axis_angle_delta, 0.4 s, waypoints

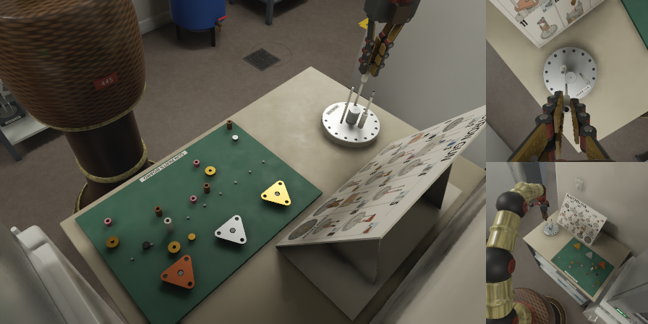R 640 452 179, 0 -1 -100, -54 -84 1, 10. Base. Camera 935 -236 666, -45 44 -78, 68 73 2

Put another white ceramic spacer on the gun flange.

position: 0.1 0.0 -4.9; rotation: 0.66 -0.74 -0.13 0.1; gripper: 0.0
base: 0.0 0.0 0.0
